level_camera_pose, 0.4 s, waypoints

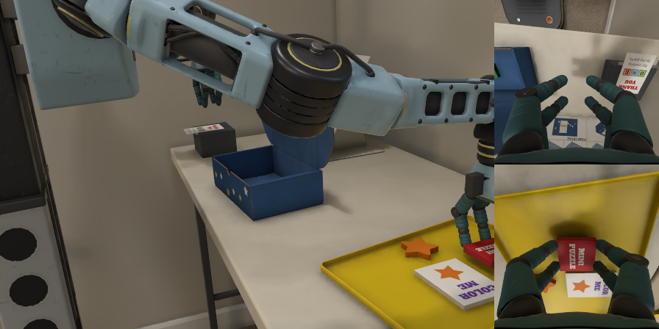R 339 359 632, 0 100 0, 31 0 -95, 51, tips 19 -33 130, 19 34 131, -19 34 131, -19 -34 131. L -120 203 1246, 0 100 0, -36 0 93, 25, tips 19 21 131, 19 -21 131, -19 -21 131, -19 21 131. Base. Camera 389, -3 30 95, 100 9 0
R585590408500600500531500405051t500500500i500500500m500500500r500500500 L470551561500600500464500593025t500500500i500500500m500500500r500500500 B500500500

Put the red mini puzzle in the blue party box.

R567577418500600505552504415036t500508499i500487497m500488498r500512498 L470551561500600500464500593026
